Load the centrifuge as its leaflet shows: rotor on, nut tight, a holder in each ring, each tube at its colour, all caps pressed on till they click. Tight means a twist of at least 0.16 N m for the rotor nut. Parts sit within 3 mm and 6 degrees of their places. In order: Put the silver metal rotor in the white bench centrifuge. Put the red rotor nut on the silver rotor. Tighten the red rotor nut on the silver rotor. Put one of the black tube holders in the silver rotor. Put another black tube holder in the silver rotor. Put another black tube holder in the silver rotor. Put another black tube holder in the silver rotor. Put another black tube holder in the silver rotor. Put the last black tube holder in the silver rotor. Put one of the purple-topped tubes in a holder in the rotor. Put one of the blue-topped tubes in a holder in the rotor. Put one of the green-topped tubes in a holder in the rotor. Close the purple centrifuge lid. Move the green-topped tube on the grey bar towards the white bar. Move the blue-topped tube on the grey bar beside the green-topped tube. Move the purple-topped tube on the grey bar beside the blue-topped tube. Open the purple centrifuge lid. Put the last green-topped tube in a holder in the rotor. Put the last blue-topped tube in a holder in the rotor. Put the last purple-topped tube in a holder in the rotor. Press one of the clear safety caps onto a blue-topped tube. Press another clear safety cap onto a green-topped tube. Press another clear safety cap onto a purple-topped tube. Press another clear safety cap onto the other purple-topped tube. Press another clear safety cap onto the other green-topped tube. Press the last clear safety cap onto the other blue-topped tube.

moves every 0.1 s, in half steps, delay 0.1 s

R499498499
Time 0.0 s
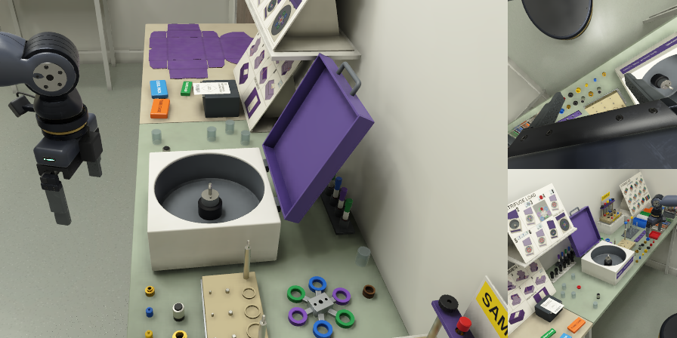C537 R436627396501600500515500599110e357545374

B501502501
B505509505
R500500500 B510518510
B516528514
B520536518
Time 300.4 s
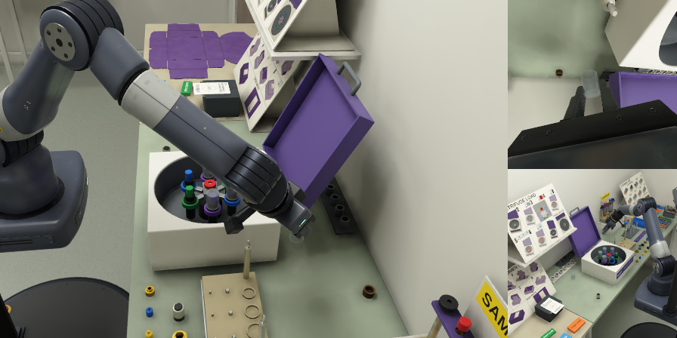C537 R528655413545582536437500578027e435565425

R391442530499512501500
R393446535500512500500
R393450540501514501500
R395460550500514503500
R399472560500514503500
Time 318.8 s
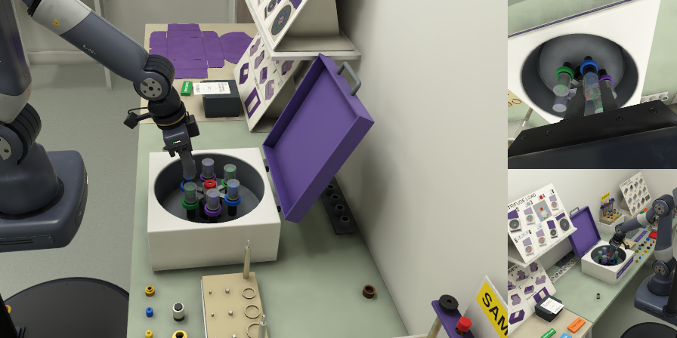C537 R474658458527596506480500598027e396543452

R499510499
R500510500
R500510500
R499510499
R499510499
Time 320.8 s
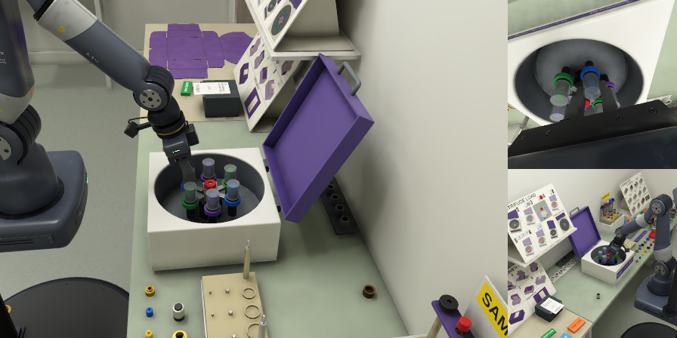C537 R474663458528596506480500598027e400544452

hold
R499500499500500503510
R499500499500500503508
R500500500500500500500
hold
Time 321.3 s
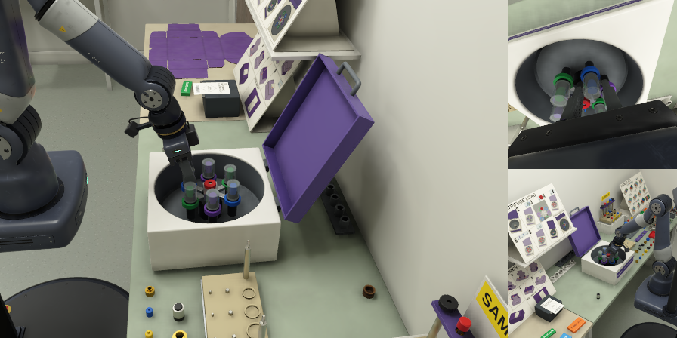C537 R474663458527596506480500598035e401544452

hold
hold
hold
hold
hold
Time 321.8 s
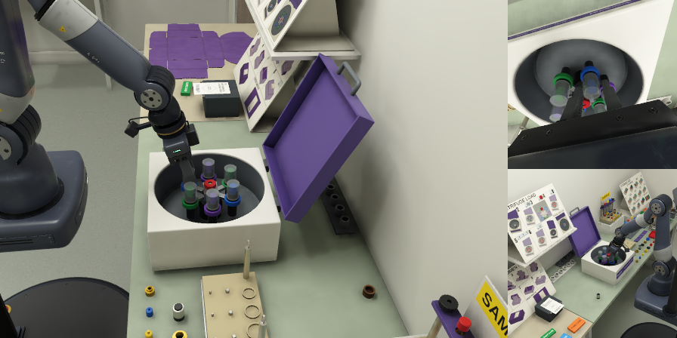C537 R474663458527596506480500598035e401544452

hold
R494482497499500501500
R491460495499500504540
R488430489498500514540
R485404484495500523540
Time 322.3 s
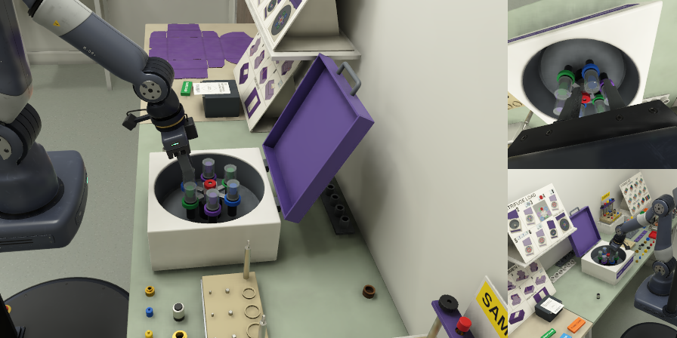C537 R472657457524597505480500598045e397543452

R482386481494500527538
R482388481494500527500
R485406484495500523500
R488432486496500516500
R492468490498500509500
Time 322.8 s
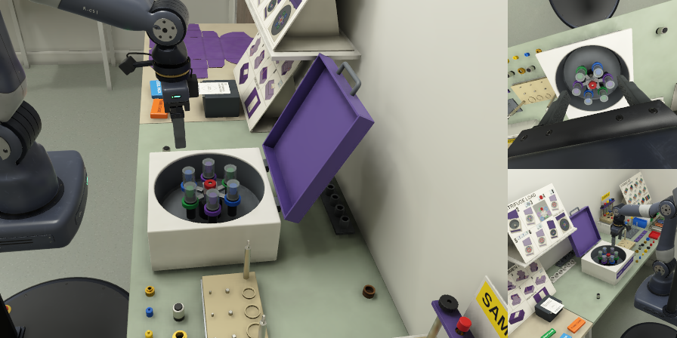C537 R468630453503600501480500598088e387542452

R496496496499500504500
hold
hold
hold
hold
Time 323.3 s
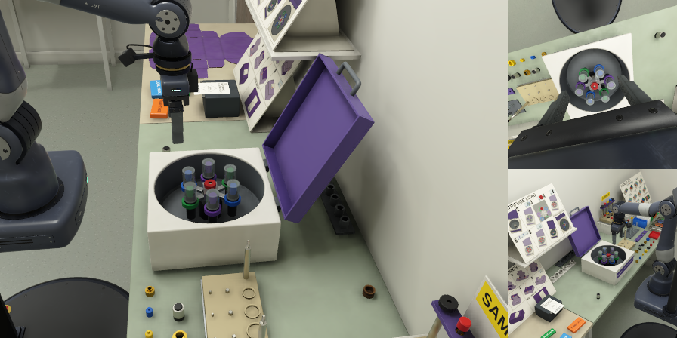C537 R467628452500600500480500598088e387542452

hold
hold
hold
hold
hold
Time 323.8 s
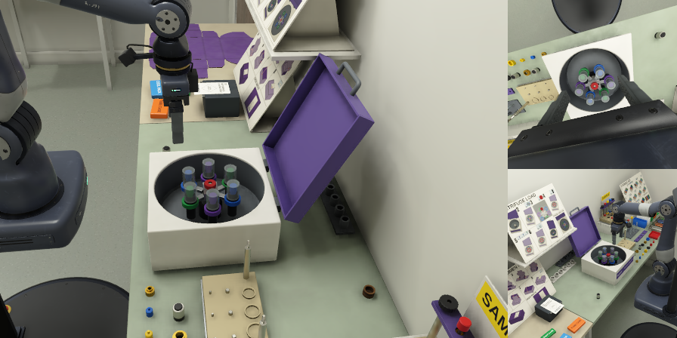C537 R467628452500600500480500598088e387542452

done
